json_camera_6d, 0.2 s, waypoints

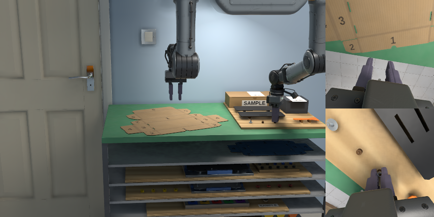R 552 52 2002, 0 97 25, 47 -22 86, 9. L 58 -52 1877, 0 97 25, 100 -2 6, 30. Base. Camera 1442, 0 -97 -25
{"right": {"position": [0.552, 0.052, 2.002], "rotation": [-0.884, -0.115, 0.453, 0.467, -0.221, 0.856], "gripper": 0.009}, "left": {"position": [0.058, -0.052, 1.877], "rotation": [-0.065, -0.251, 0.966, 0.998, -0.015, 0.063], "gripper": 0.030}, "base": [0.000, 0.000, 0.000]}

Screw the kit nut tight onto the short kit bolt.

{"right": {"position": [0.547, 0.035, 1.998], "rotation": [-0.888, -0.113, 0.446, 0.460, -0.222, 0.860], "gripper": 0.007}, "left": {"position": [0.058, -0.052, 1.877], "rotation": [-0.065, -0.251, 0.966, 0.998, -0.015, 0.063], "gripper": 0.030}, "base": [0.000, 0.000, 0.000]}
